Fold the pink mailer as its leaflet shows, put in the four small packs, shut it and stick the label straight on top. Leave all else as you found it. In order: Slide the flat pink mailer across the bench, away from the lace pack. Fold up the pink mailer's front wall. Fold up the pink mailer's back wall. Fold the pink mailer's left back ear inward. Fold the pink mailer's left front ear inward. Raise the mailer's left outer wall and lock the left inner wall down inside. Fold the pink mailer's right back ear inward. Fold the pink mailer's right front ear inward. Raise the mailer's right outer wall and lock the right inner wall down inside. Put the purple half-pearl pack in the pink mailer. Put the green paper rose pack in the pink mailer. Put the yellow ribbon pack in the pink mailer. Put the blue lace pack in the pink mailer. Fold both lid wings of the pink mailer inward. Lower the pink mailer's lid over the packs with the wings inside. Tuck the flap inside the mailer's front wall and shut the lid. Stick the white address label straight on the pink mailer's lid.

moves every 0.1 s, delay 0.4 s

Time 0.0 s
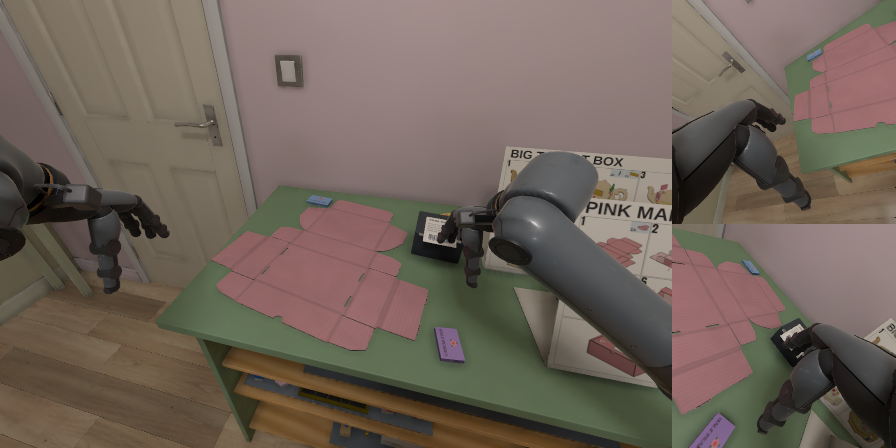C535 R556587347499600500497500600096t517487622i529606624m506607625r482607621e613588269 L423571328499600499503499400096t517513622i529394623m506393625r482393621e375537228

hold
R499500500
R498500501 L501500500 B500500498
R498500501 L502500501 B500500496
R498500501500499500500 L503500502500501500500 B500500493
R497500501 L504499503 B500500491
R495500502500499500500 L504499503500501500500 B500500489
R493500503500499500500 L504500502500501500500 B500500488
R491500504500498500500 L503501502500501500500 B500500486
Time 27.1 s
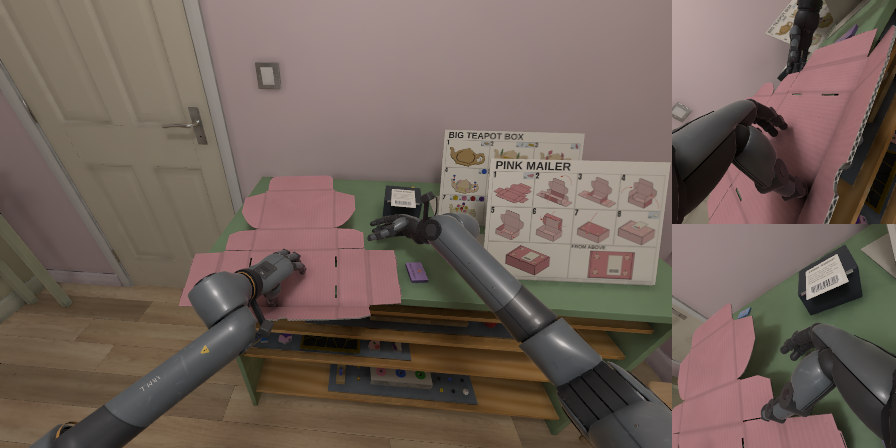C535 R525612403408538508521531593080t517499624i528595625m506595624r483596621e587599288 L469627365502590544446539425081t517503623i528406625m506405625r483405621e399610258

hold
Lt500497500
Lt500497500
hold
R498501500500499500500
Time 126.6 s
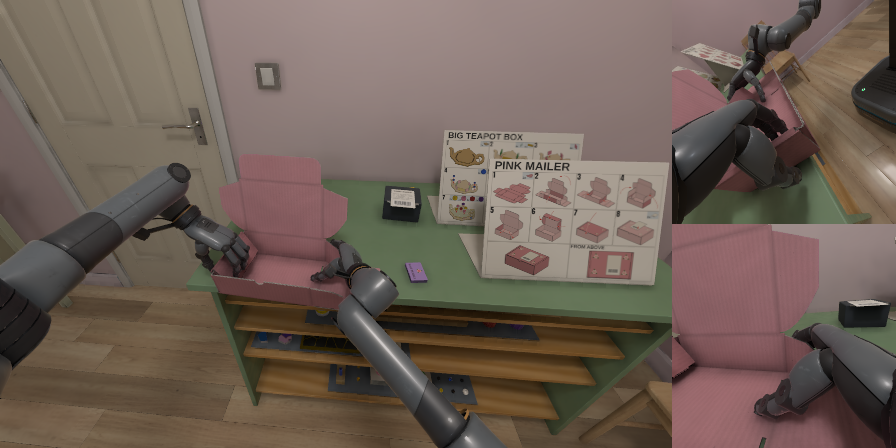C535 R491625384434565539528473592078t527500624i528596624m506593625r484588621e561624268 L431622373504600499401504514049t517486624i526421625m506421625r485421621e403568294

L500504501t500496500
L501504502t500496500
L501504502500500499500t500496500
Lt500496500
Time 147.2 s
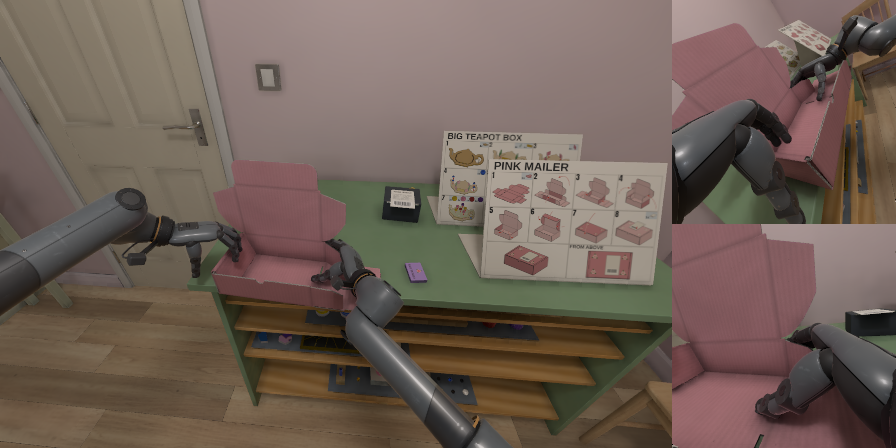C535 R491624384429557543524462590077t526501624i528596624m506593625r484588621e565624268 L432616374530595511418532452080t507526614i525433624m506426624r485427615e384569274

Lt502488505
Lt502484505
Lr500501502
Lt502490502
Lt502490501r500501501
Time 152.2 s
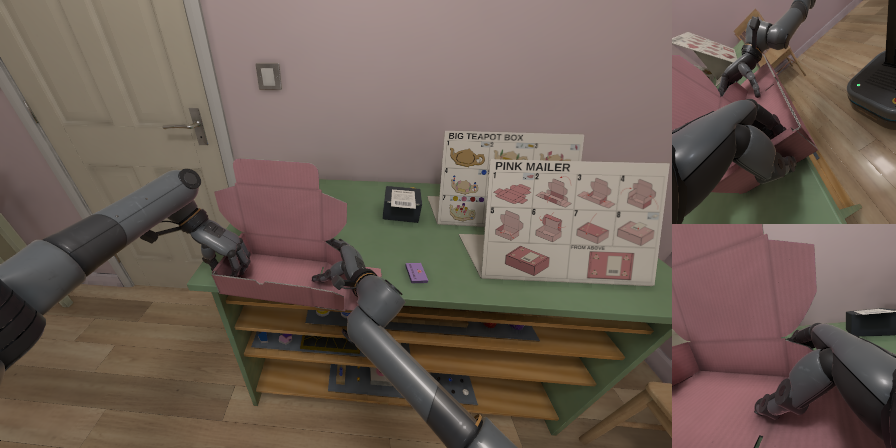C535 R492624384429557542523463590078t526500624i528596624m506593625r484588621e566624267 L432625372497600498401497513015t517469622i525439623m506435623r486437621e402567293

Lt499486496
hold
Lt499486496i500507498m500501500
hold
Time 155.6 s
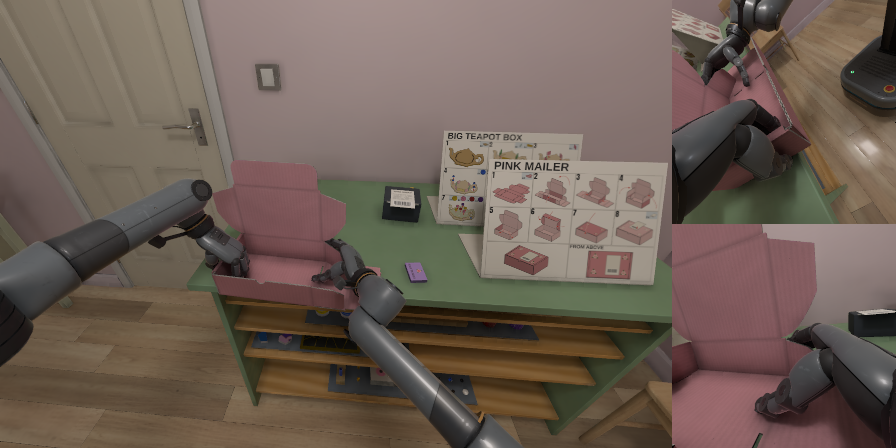C535 R491624384428557541521462590076t527502624i528597624m506593625r484588621e567623269 L431629372484599500402484510005t512465622i524444623m506441623r486442620e400566293

R513494513495503496500t494528499i499481501m500491500 Lt506473489i499512496m500505498
R517493509490506495500t499531496i499481499m500489499r500496500 Lt508472488i499513495r500501500
R517493504488506492500t501525493i499483497m500488498r501494500e517484517 L500510500500501501500
R513496502489504492500t498485500i501506500m500498500
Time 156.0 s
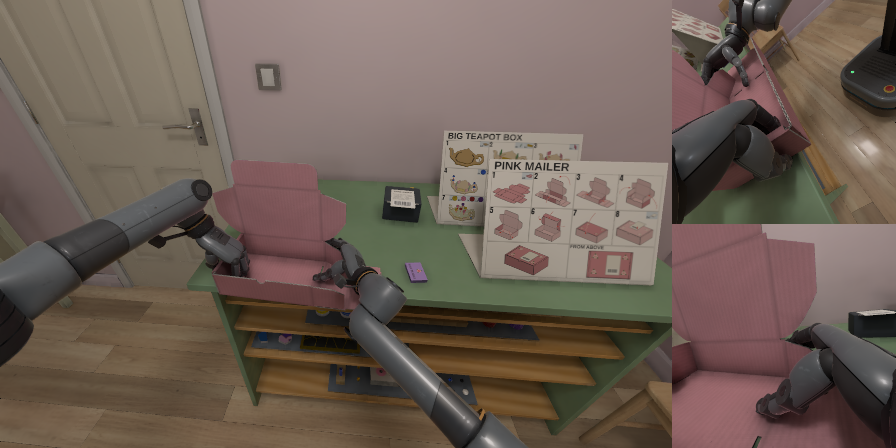C535 R492623385429558540521462590073t523503624i528592625m506592625r484588621e568623269 L431629372484599500402484510005t512464622i524445623m506441622r486442620e400566293

R506499502r500498500
R501501502i501511501
hold
Rt500497500 L500502502
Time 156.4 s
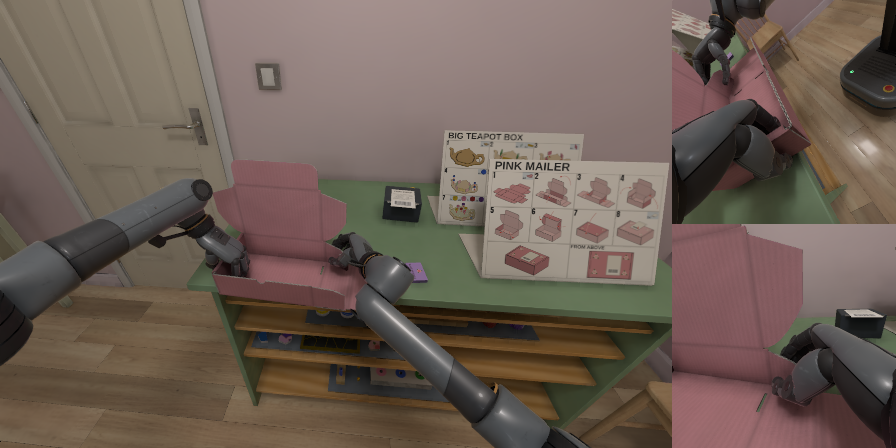C535 R499620387437569536524473593022t519536620i526570624m506579623r484584621e574618276 L431629372484599500402484511004t513464622i524445623m506442622r486441620e400566292

hold
L500502501
hold
hold
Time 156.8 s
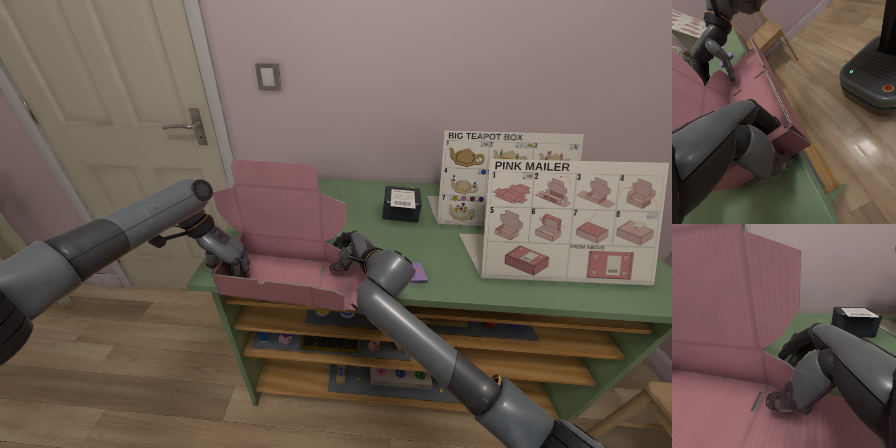C535 R500620387439571534525476594054t517512624i527582625m506582624r484583621e576616277 L431629371484599500402484511004t513464622i524445623m506442622r486441620e400566292

R501498498498501500500 L500505499501500499500
R502495497496501499500 L500508498
R507494497493502495500 L500508497
R513497497489502491500 L500508498500500500500
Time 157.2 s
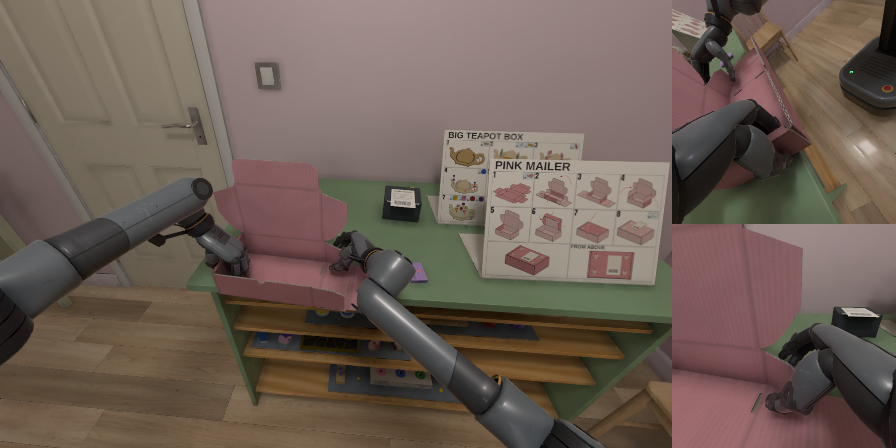C535 R500620387439571534525476594054t517511624i527582625m506582624r484583621e576616277 L431629371484599500402484511004t513463622i524444623m506442623r486441620e400566292

R515498496488499488500
R514499495489496487500
R511500495490495487500
R509502495490494487500
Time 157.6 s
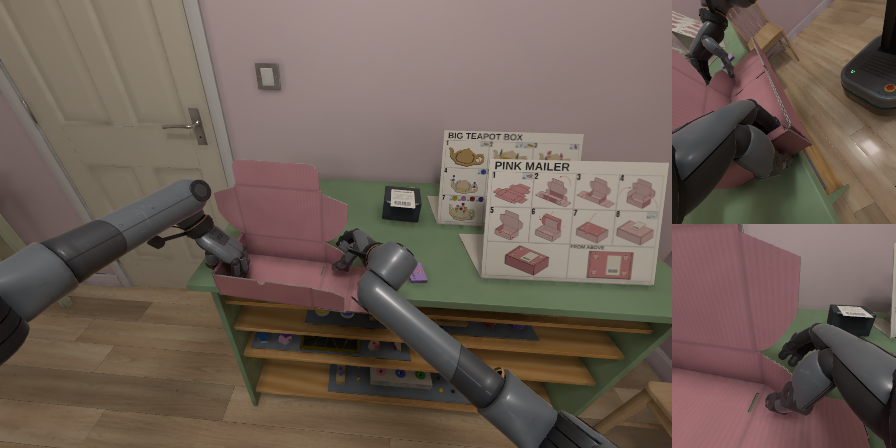C535 R502619386442575531526481595054t517511624i527582625m506582624r484583621e577614279 L431629371485599501402485511004t513464622i524444623m506442623r486441620e399566292

R505502497494496492500 Lt507473488i499514494r500503499
R501501500
hold
hold
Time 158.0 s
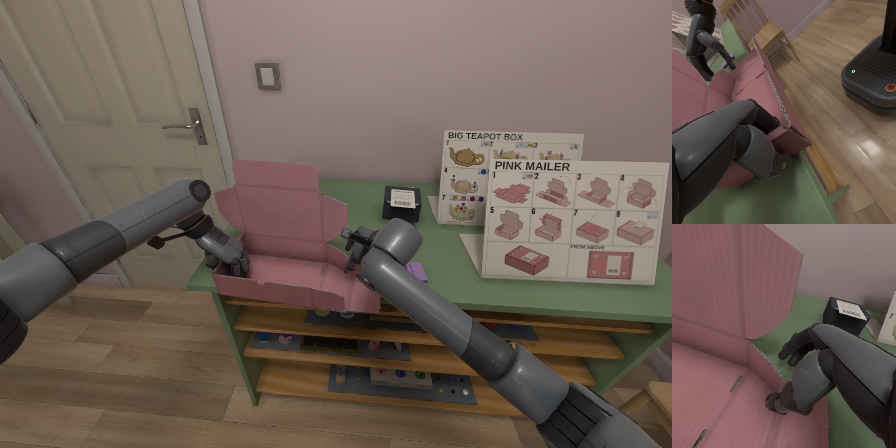C535 R508619382458590514518493598054t517511624i527582625m506582624r484583621e580607285 L431629371485599502402485510004t513464622i524444623m506442623r486441620e399566291

hold
hold
R499500500
R499500499
R499500499
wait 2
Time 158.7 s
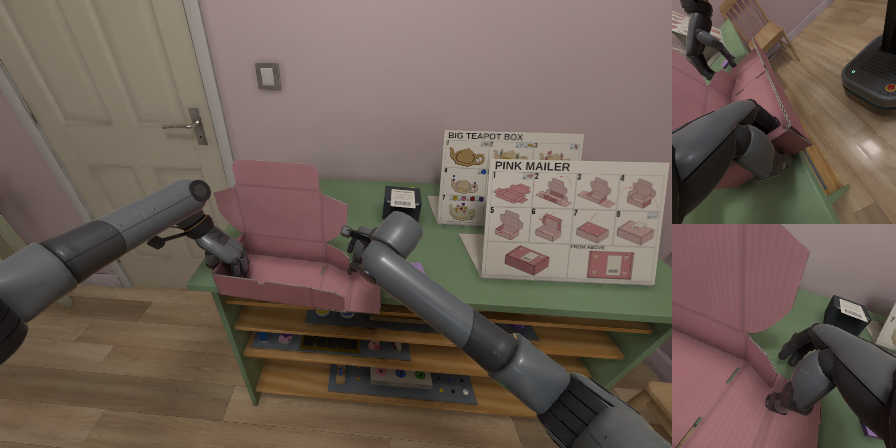C535 R510619382462592510515496599054t517511624i527582625m506582624r484583621e581605287 L431629371485599502402485510004t513464622i524445623m506442622r486441620e399566291

R490502487501500498500
R479503474502501496500e498506495
R471502473503501496500
R468502480504501495500
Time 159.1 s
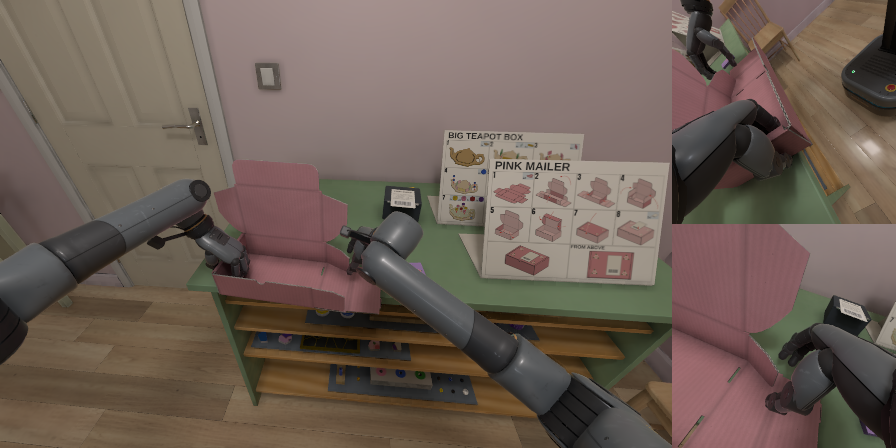C535 R509619381462592510515496599054t517511624i527582625m506582624r484583621e581605287 L431629371485599502402485510004t513464622i524445623m506442622r486441620e399566291

R463503491505504494500
R460502501506508493500
R462502511506511492500
R467502518506512493500e458487520
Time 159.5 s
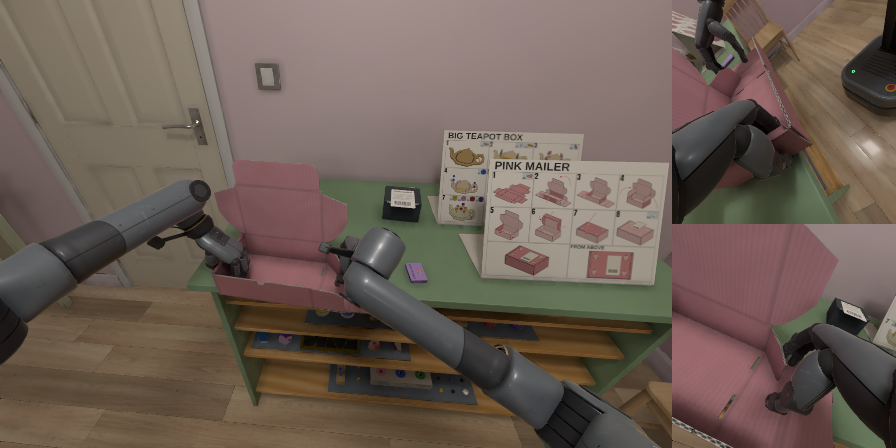C535 R500619371467593514516491598055t517511624i527583625m506582624r484583621e580607286 L431629371485599502402485510004t513464622i524445623m506442622r486441620e399566291

R475502524505512493500
R483501526505511493500
R490501517503507496500
R499501503501501500500
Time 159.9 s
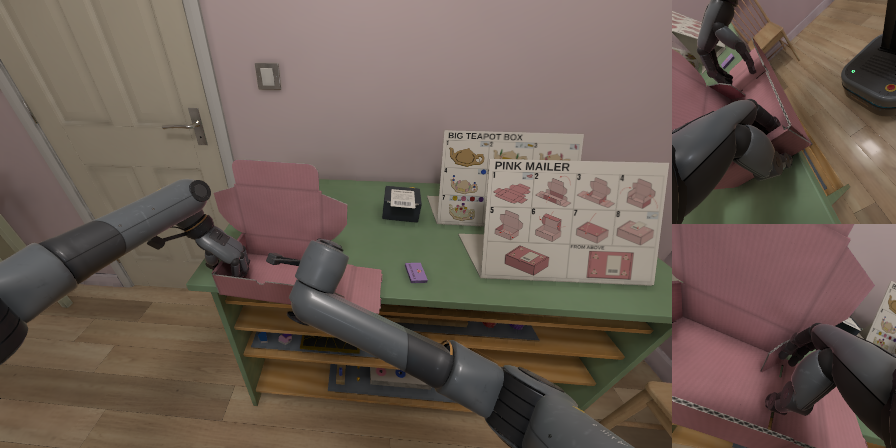C535 R485620373480595526528480594054t517511624i527582625m506582624r484583621e564607291 L431629371485599502402485510004t513464622i524445623m506442622r486441620e399566291

R511501487497494504500i500501499
R522500475494488507500
R532500474493485508500
R540500478494485509500e556513476
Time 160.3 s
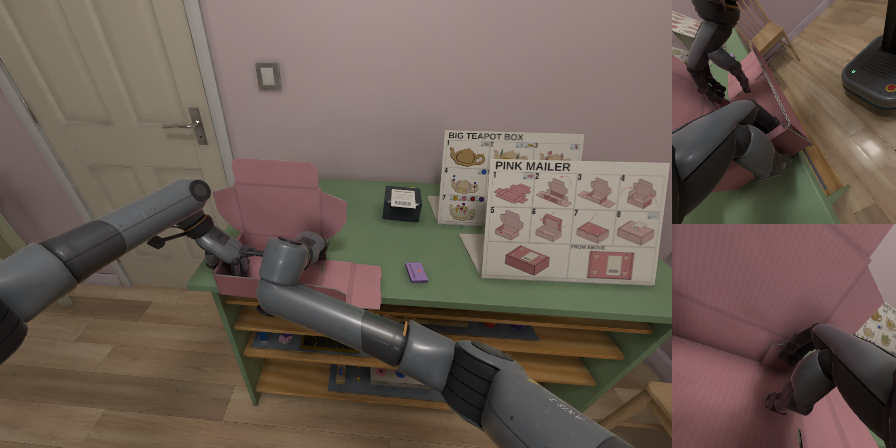C535 R479620381491594533539473588054t517511624i527582625m506582624r484583621e550600297 L431629371485599502402485510004t513464622i524444623m506442622r486442620e399566291

R541500481497488511500i500500501e554511471
R539501481502492512500e550512463
R535501480506495513500
R531501480509497514500 Lt506473488r500503499
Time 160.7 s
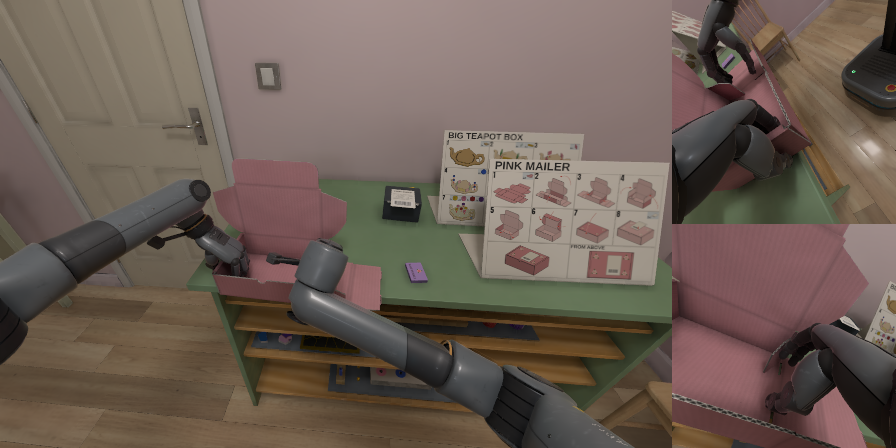C535 R489620371477594523525483595055t517511624i527583624m506582624r484583621e564607291 L431629371485599501402485510004t513464622i524444623m506442622r486442620e399566291

R528502478510498515500
R525503476509498514500
R515504468505494511500
R504505460501490508500e525491459
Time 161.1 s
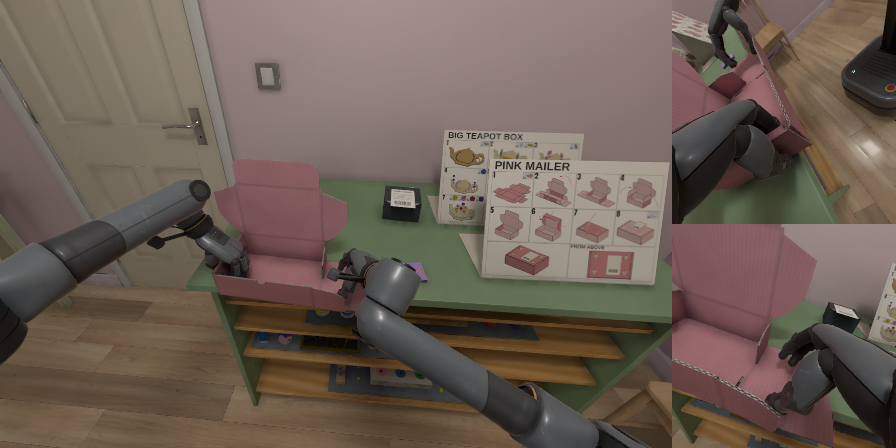C535 R505619362457587525517481597055t517511624i527583625m506582624r484583621e586612275 L431629371485599501402485510004t513464622i524444623m506442622r486441620e399566291

R498505458499488507500
R492506462498488507500
R478507480498492504500
R466507498
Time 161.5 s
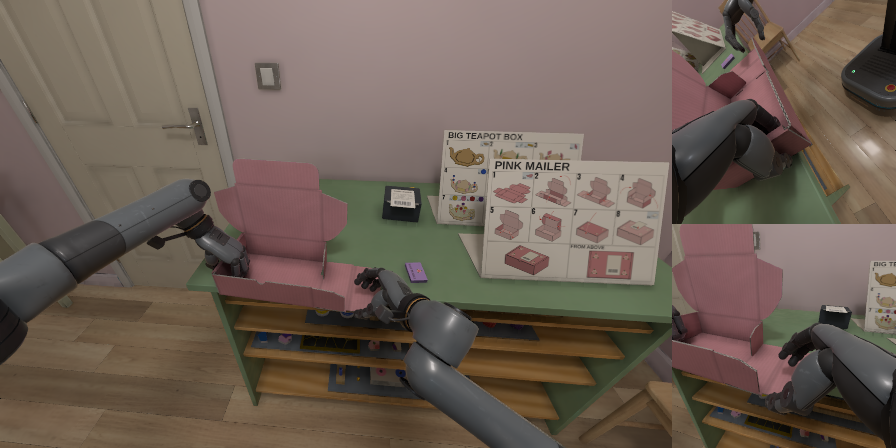C535 R513620349439574529514474595055t517511624i527583625m506582624r484583621e599615252 L431629371485599502402485510004t513464622i524444623m506442622r486441620e399566291

R475505505
R490502503
hold
hold
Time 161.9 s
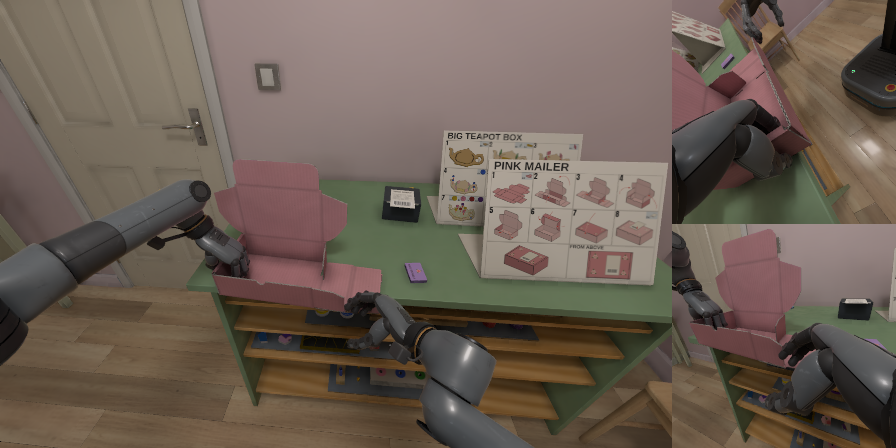C535 R506622336431569519503476597055t517511624i527583625m506582624r484583621e604613242 L431629371485599502402485510004t513464622i524445623m506442622r486441620e399566292

hold
hold
R502498520498499499500
R502496539496497497500
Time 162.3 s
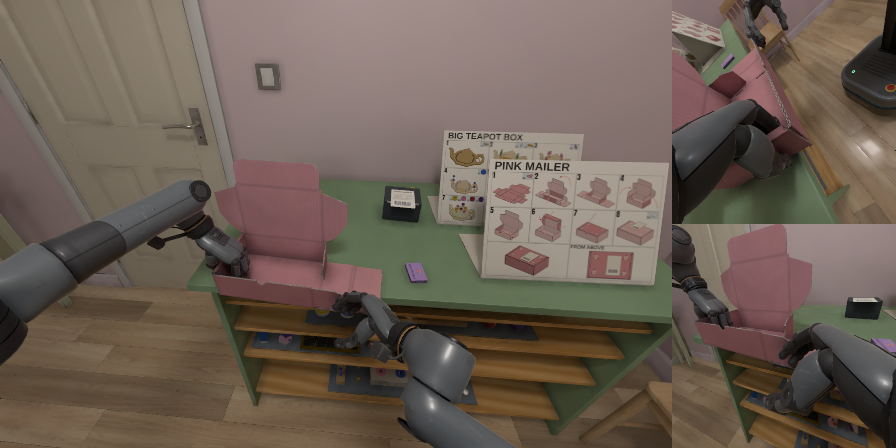C535 R502623337431570519503476597055t517511624i527583625m506582624r484583621e599616245 L431629371485599502402485510004t513464622i524445623m506442622r486441620e399566291

R493494544495496495500e501480556
R482493538494495494500
R471493527494493493500
R464493517494492492500
R463495505495492492500
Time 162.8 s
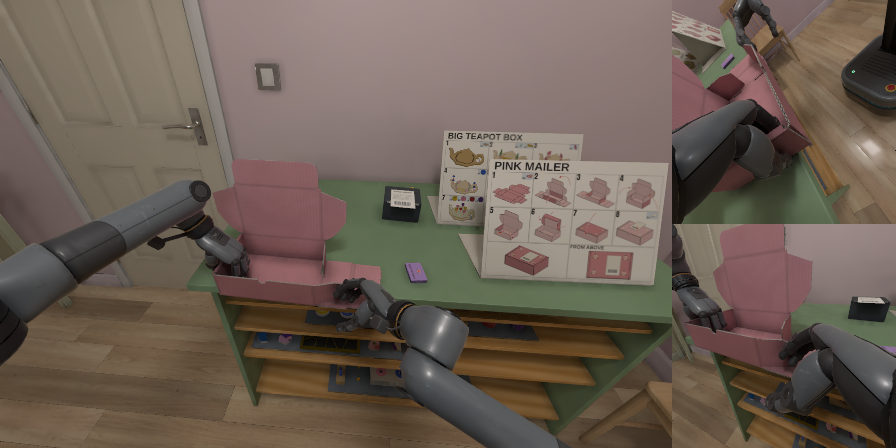C535 R502622347432572514499480598054t517511624i527582625m506582624r484583621e600613254 L431629371485599502402485510004t513464622i524444623m506442622r486442620e399566291

R468498496496492493500
R481500496497495496500i500501499
R497500499499499500500
R519502504503504504500i500501500
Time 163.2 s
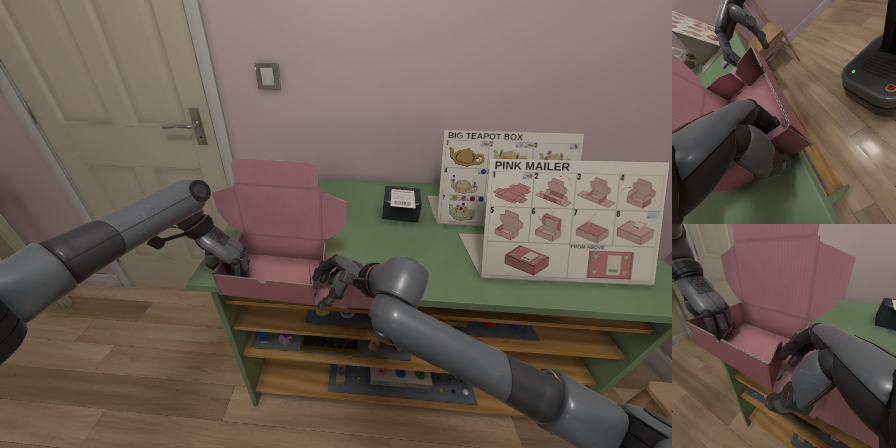C535 R491619356439579502488489599054t517511624i527581625m506582624r484583621e594605277 L431629371485599501402485510004t513464622i524444623m506442622r486442620e399566291

R537504507506509507500
R542504499506512508500
R537504489506513507500i500499500e520515455
R527503482506515505500e509519455
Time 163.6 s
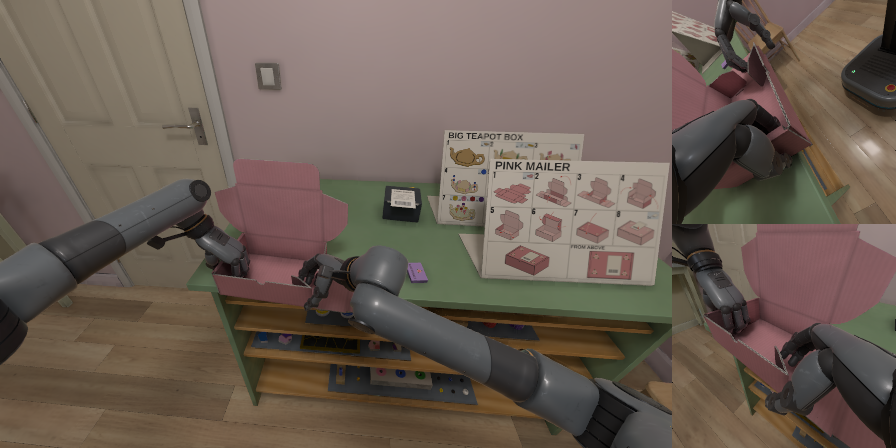C535 R484618355443582495481493598055t517511624i527583624m506582624r484583621e589603284 L431629371485599502402485510004t512463622i524445623m506442622r486441620e399566291

R518500479505517503500e496525456
R515499479505518503500
R516500480505518503500
R523503482503518504500
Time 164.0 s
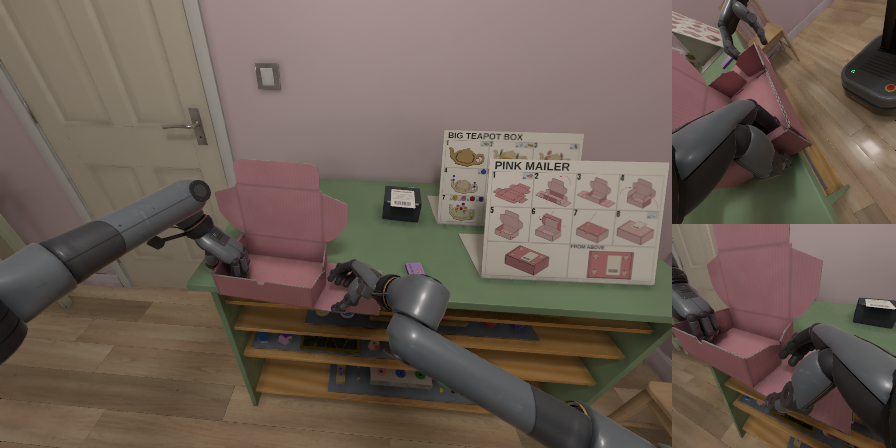C535 R501619354436575514501483598055t517511624i527583625m506582624r484583621e598608268 L431629371485599502402485511004t512464622i524445623m506442622r486441620e399566291

R529506484501517505500
R536511486500516505500e498504454
R538512489499515506500e500499458
R524509494499509504500
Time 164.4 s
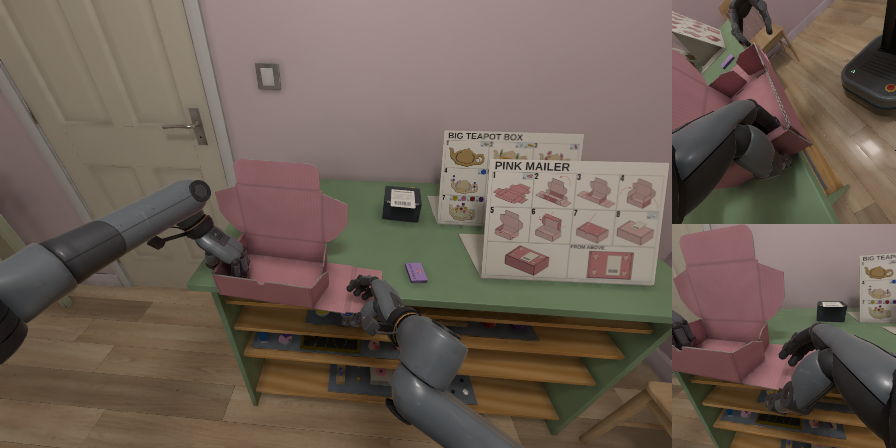C535 R509619345439570536528476593055t517511624i527583625m506582624r484583621e595619248 L431629371485599502402485511004t512463622i524445623m506442622r486441620e399566291

hold
R500501502
hold
hold
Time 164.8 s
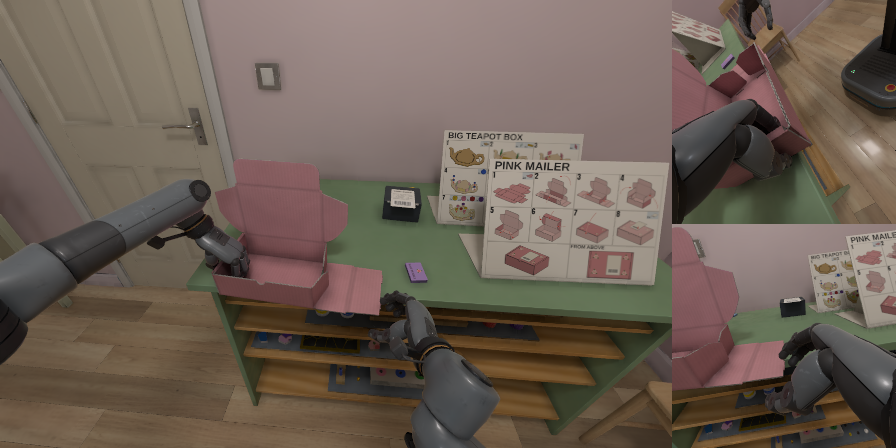C535 R524623340443565549550480584055t517511624i527583625m506582624r484583621e593621229 L431629371485599502402485510004t512464622i524445623m506442622r486441620e399566291

hold
R498521500
R496539499500501500500
R492539504
R487530510e485509504
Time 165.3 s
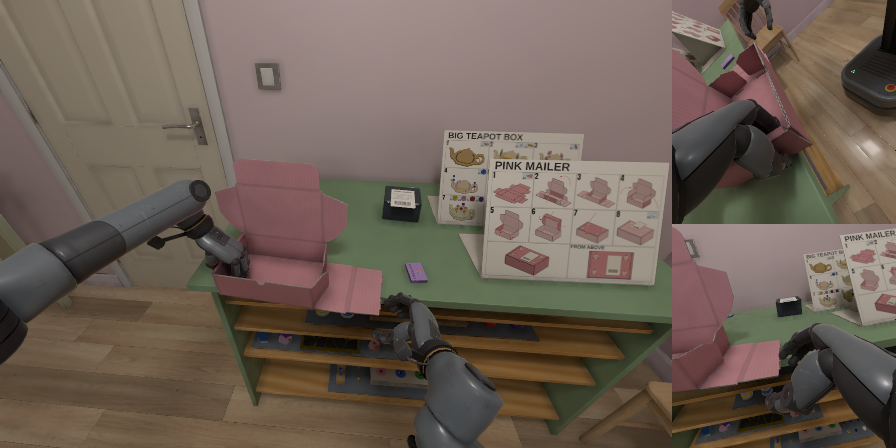C535 R525623340443565550551480584055t517511624i527583625m506582624r484583621e593621227 L431629371485599502402485511004t512464622i524445623m506442622r486441620e399566291

R485517514499499500500
R486504515499497499500
R492483510499493499500
R498464505498489498500e532484529
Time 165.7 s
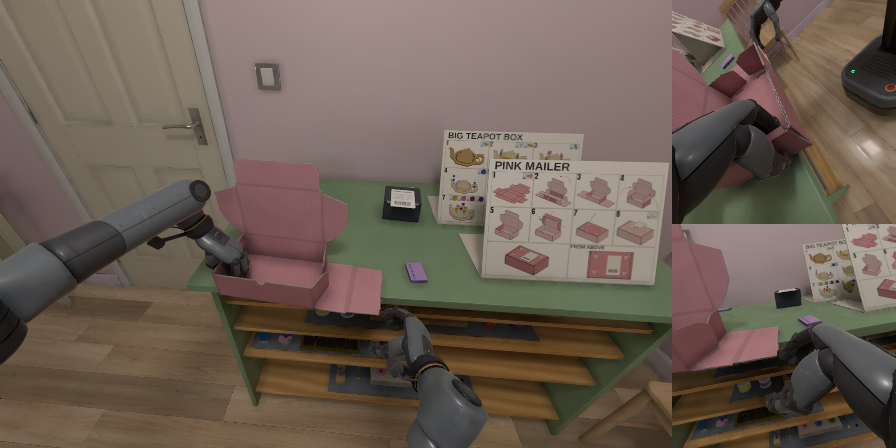C535 R523635340444565551552480583055t517511624i527583625m506582624r484583621e588623222 L431629371485599502402485510004t512463622i524445623m506442622r486441620e399566291

R497457504497486497500e538477537
R493457507497485497500e533475541 L500508500
R487461510497485497500e524475544
R481464512498485497500e516475546
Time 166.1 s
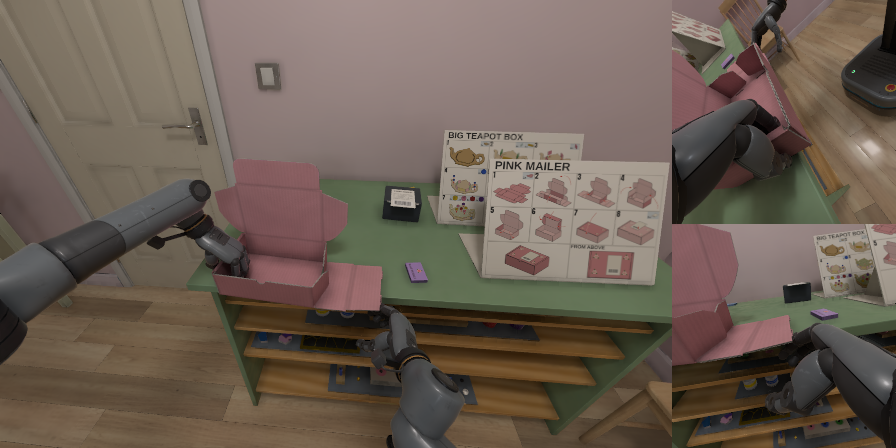C535 R518636345441566547547480586055t517511624i527583625m506582624r484583621e588624230 L431629371485599502402485510004t512463622i524444623m506442622r486441620e399566291

R476470513498485497500e509476547
R473475513498484497500
R471481514498483496500
R473486513498484496500
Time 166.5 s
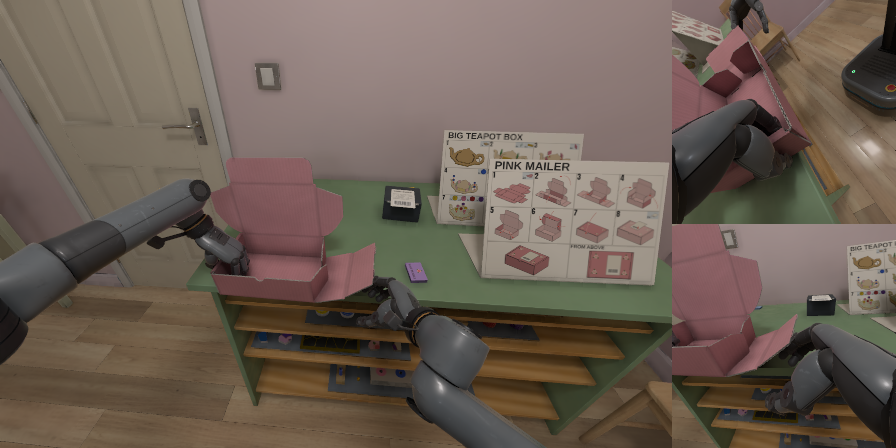C535 R515618347436570531526482595054t517511624i527582625m506582624r484583621e601614248 L431629371485599501402485510004t513464622i524445623m506442622r486442620e399566291

R483492508499491498500i500502500
hold
hold
hold
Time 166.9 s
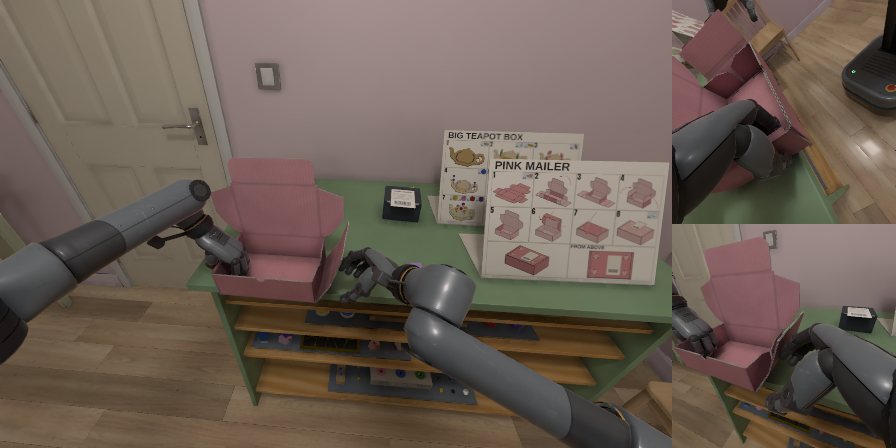C535 R503606351434574513501484599054t517511624i527581625m506582624r484583621e603604268 L431629371485599501402485510004t513464622i524445623m506442622r486442620e399566291

R499500506501493497500t500503500i500498500m500497500r500497500
R498498510502486493500t500504500m500499500r500496500 Lt506473488i499513495r500504499
R498497511503484492500t500511499i500494500m500497500
R498497511503483492500t501519497i499490499m500495499
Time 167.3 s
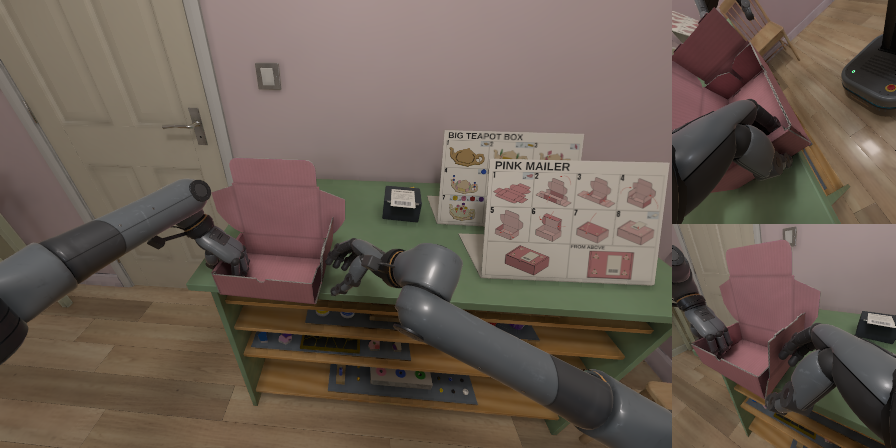C535 R499604353435576507493485599054t517511624i527582624m506582624r484583621e602600274 L431629371485599502402485510004t513464622i524445623m506442622r486442620e399566291

R497498511503483492500t500499500i500501500m500499500
R497497511503484492500
R494497509505485492500i501508501
R492497507508485492500i501506500
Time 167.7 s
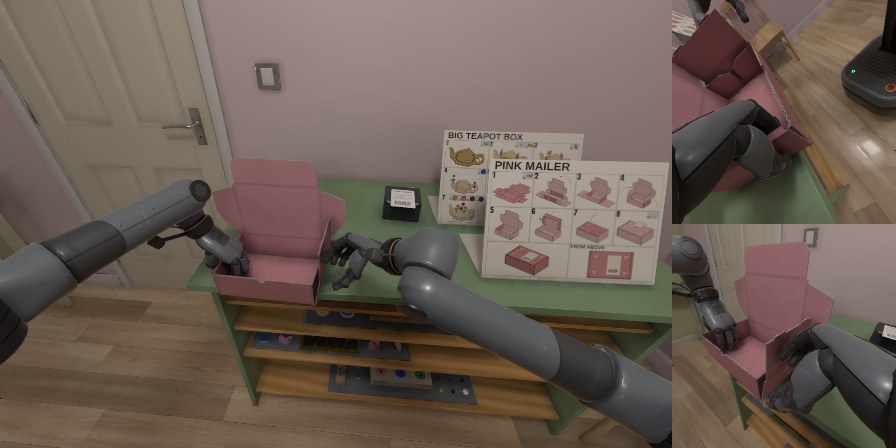C535 R498603355441581499475483595047t517516624i526578624m506580624r484580621e603593279 L431629371485599502402485510004t513464622i524445623m506442622r486442620e399566291

R491498506509485492500t500498500i500504500
R490498506509486493500i500503500
R490500507508485494500i500502501
R489502507508485494500
